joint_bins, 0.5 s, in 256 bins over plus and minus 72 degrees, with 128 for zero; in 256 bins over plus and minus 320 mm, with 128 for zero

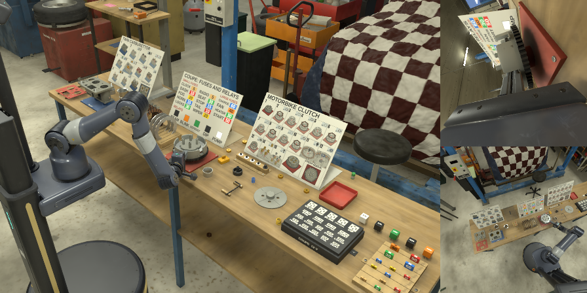R joints 59 66 89 89 86 -65, 476 -260 65, 86 51 -7, -6 -4 -100, 2. Torso joints 528. Base. Camera -509 -1438 1099, 60 59 -55, 70 -72 0

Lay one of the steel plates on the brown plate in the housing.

128 128 128 128 128 128 38 128 128 128 128
